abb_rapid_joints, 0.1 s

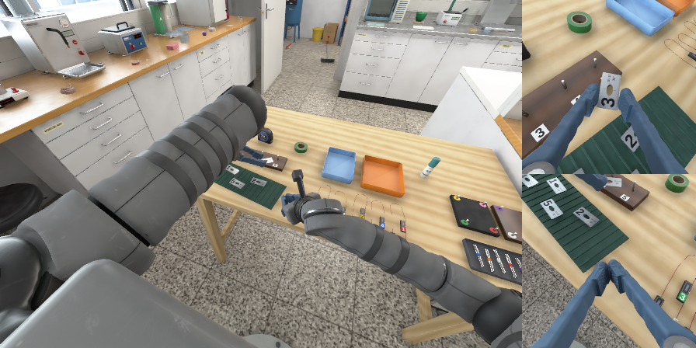R joints 53 16 -80 109 42 -80 -119, 516 133 75, 57 47 -67, 75 -64 19, 0. L joints 95 -7 131 80 -28 -100 76, 666 302 67, 51 -60 -62, -75 -66 1, 28. Camera 93 34 628, 64 29 -71, 42 -91 0
T_ROB_R: MoveAbsJ [53.5,16.1,-80.5,109.4,42.3,-80.1,-119.5], vmax, fine, tool0;
T_ROB_R: g_MoveTo 0.0;
T_ROB_L: MoveAbsJ [94.6,-6.9,131.5,80.4,-27.8,-100.1,76.1], vmax, fine, tool0;
T_ROB_L: g_MoveTo 28.4;

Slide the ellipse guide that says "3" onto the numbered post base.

T_ROB_R: g_MoveTo 0.4;
T_ROB_L: MoveAbsJ [94.8,-8.0,131.5,81.9,-25.8,-96.7,76.4], vmax, fine, tool0;
T_ROB_L: g_MoveTo 18.7;
